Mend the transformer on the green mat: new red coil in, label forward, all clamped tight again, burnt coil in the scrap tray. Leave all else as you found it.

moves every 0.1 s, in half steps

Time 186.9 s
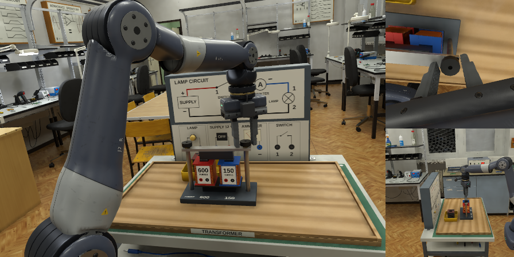C516 R530566434500600501597500526036e472490374

R500500500500388500500
R499498499500388500500
R499498499500388500500
R500498497500388500500
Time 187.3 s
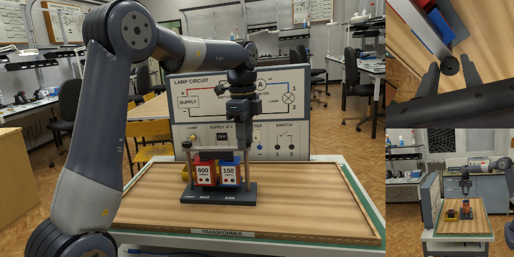C516 R530566434500600501546499589036e472490374

R501500499500388500500
R500500500500388500500
R499500499500388500500
R499498499500388500500
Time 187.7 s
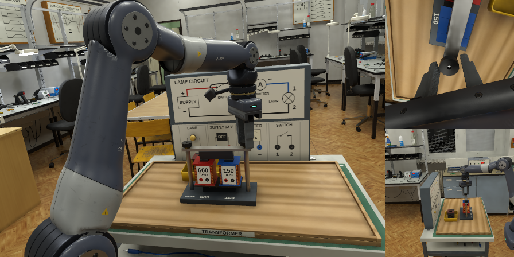C516 R530566434500600501464499593036e472490375

R499498499500390500500
R499500499500388500500
R500500497500390500500
R501498499501388499500
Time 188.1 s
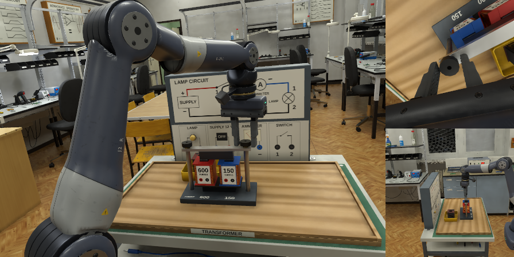C516 R530566434500600501407499536036e472490375

R500498500501388499500
R499498499499388499500
R499500499499390499500
R500500500500390500500
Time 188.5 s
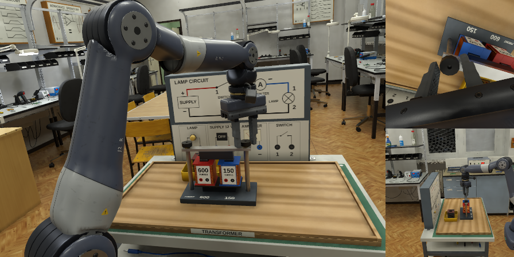C516 R530566434500600501411501455036e472490374

R501500499500388500500
R500498497500388500500
R499498499500390500500
R499498499500388500500
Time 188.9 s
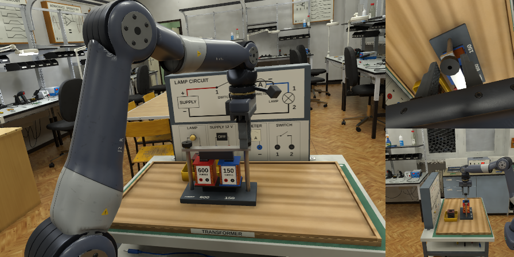C516 R530566434500600501474501403036e472490374

R499500499500396500500
R499500499500434500500
hold
hold
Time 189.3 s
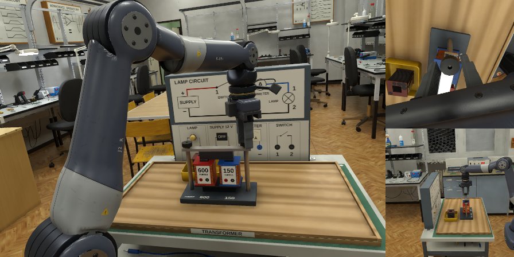C516 R530566434500600500524500403036e472490375

hold
R501498499500506500464
R501498499500518500500
R499500499500554500500
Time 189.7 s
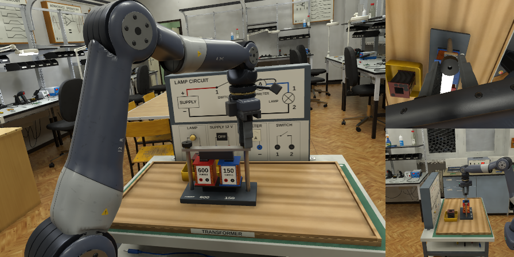C516 R530566434500600500517500402028e472490375

R499500499501590499500
R499500499501606499500
R499500499500612500500
R500500500500610500500
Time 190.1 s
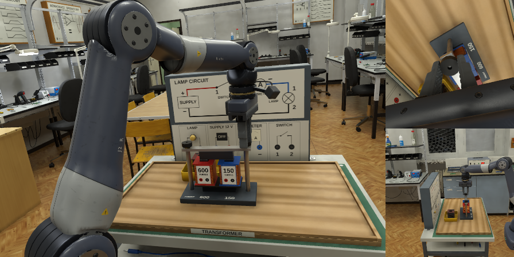C516 R530566434500600500446500416027e472490374

R500500500500610500500
R500500500500612500500
R500500500500610500500
R500500500500612500500
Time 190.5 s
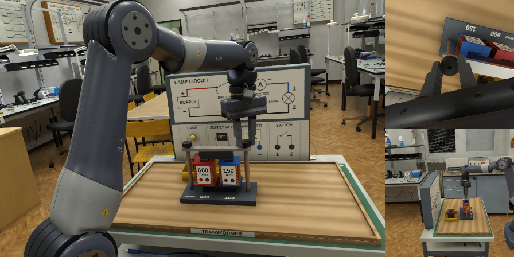C516 R530566434500600500402500482027e472490375

R500498500500612500500
R500498500500612500500
R500498500501612499500
R500498500501612499500
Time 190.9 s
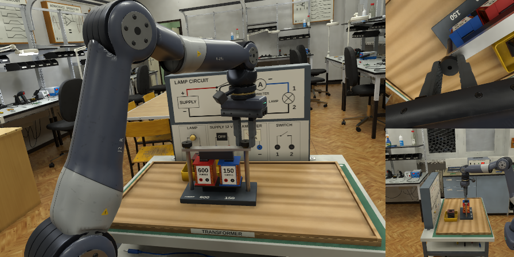C516 R530566434500600500421500562027e472490375

R500498500500610500500
R500498500500610500500
R500498500501612499500
R500498500501612499500
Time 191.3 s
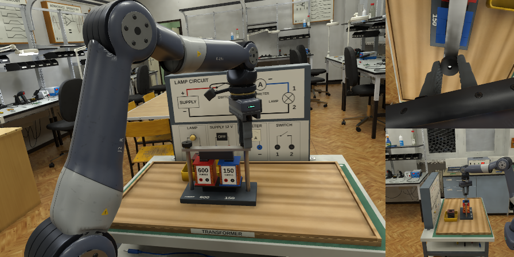C516 R530566434500600501492499600027e472490375

R500498500500610500500
R500498500500612500500
R500498500500602500500
R500498500500566500500
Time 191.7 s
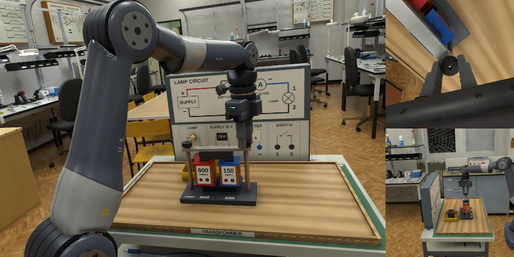C516 R530566434500600501567500574027e472490375

hold
R500498500500504500500
hold
R500498500500504500500
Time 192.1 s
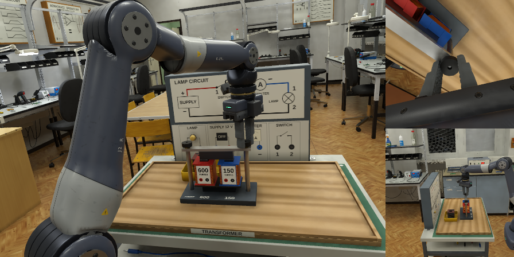C516 R530566434500600501574500567027e472490375

R500498500500522500500
R500498500500538500500
R500498500500530500500
hold
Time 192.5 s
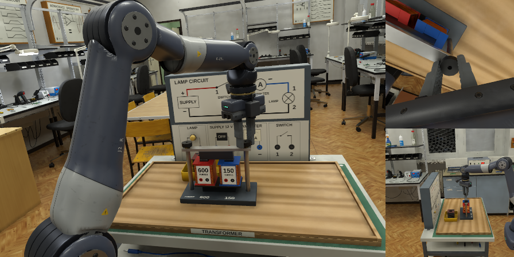C516 R530566434500600501586500551027e472490375

hold
R499498499500514500500
R499498499500524500500
R499498499500518500500
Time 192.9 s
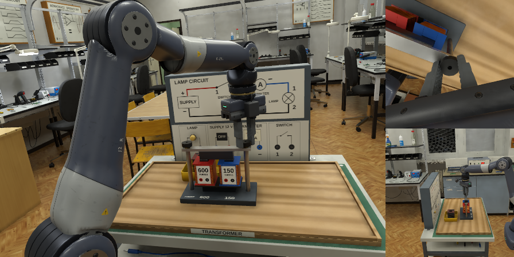C516 R530566434500600501590500543027e472490374

hold
hold
R499498499500502500516
hold
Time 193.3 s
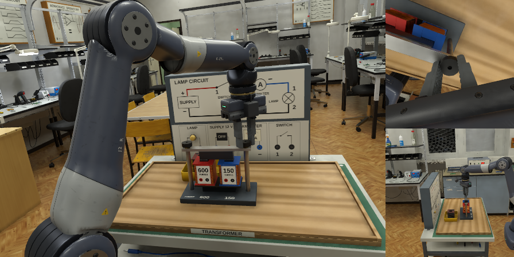C516 R530566434500600501591500540029e472490374

hold
hold
R501496499
R501480499
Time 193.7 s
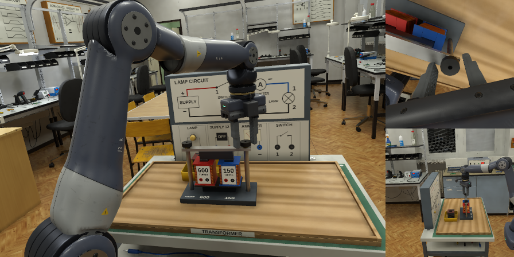C516 R530566434500600501592500540043e472490375

R499460496500500500540
R489438486500500500540
R479426473500500500540
R470426457500500500540
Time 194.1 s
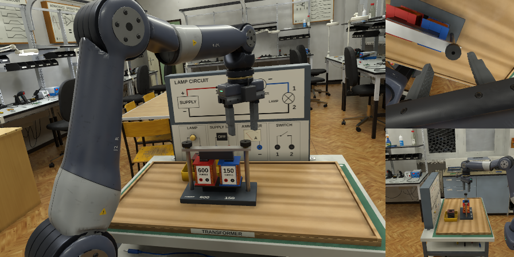C516 R528554432500600501592500540062e469488371

R462438445500500500540
R458458441500500500539
R458476444
R470498460
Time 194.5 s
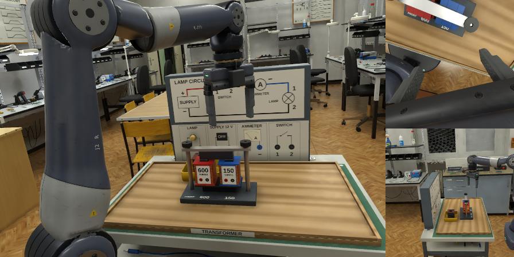C516 R520544420500600501592499540098e459483360

R484512477
R495512491
R500504497
hold
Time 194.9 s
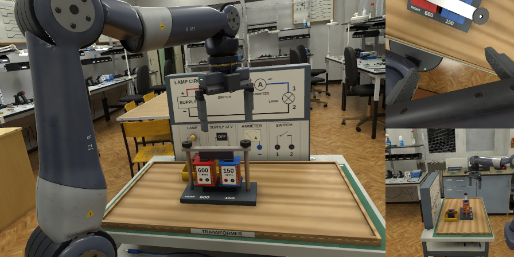C516 R517546417500600501592500540110e456483358

hold
hold
hold
hold
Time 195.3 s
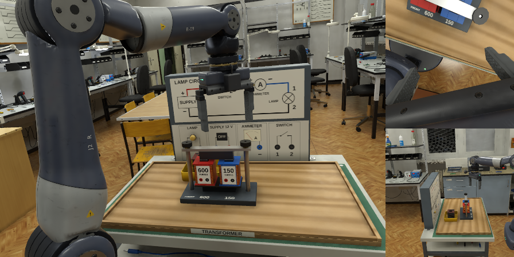C516 R518546417500600501592500540110e457483358

hold
hold
hold
hold
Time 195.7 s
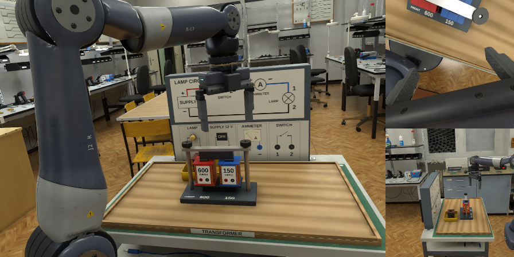C516 R518546417500600501592500540110e457483358

done
